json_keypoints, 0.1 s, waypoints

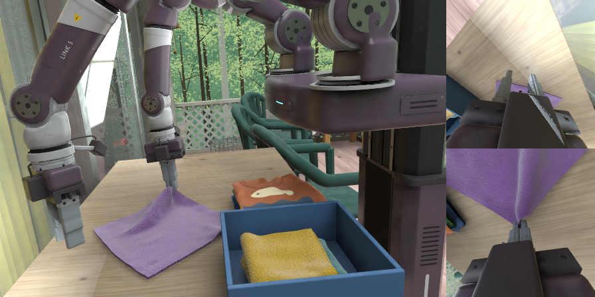R 403 -138 51, -8 7 -99, 99 -12 -9, 4. L 548 198 102, -3 5 -100, 67 -74 -6, 36. Base. Camera 308 741 373, -6 -96 -26, -99 8 -8
{"right": {"points": [412.6, -146.4, 170.7, 391.0, -136.0, 52.5, 415.3, -139.0, 50.4]}, "left": {"points": [551.9, 192.1, 221.9, 567.0, 177.2, 100.5, 529.9, 218.8, 103.6]}, "base": [0.0, 0.0, 0.000]}

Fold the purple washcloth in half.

{"right": {"points": [412.6, -128.7, 170.4, 393.3, -118.4, 52.0, 413.1, -120.8, 50.2]}, "left": {"points": [551.9, 192.1, 220.8, 566.9, 177.2, 99.4, 529.8, 218.8, 102.6]}, "base": [0.3, -16.1, 0.000]}
